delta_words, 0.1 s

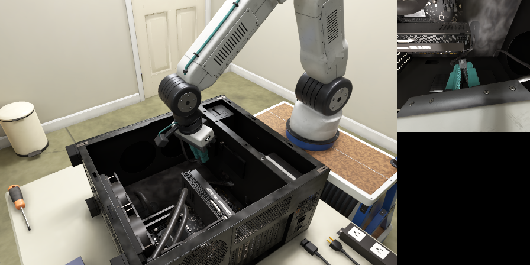R 3 528 599, 22 96 15, -70 5 71, 17. Camera 721, 0 60 80, 100 1 0

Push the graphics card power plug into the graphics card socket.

R right 5 down 15 near 5 tipaway 2 cw 10 tipleft 1 close 17
